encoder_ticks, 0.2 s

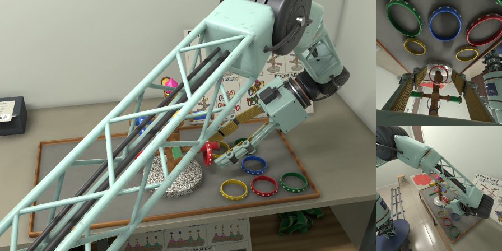R joints 47 68 63 32 92 31, 711 -470 890, 0 79 -61, -100 0 0, 86. Torso joints 144. Camera -222 -197 1642, 80 -16 -57, -19 -98 1
2585,2824,2762,2416,3096,2399,86,144

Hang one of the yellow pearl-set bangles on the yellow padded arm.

2587,2831,2716,2400,3125,2411,86,144
